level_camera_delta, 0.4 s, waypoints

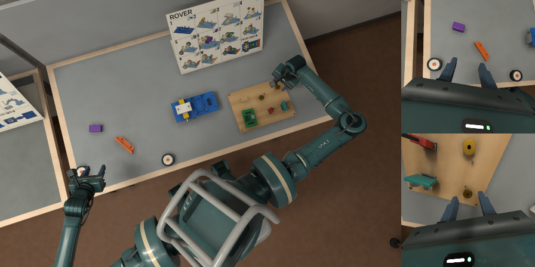R 370 1154 433, 0 100 -1, -74 0 67, 46. L -410 1034 39, -6 79 62, 100 0 9, 50. Base. Camera 2008, 0 99 17, 100 0 0

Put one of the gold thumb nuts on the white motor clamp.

R503533502500501501500 L500500500 B500500500
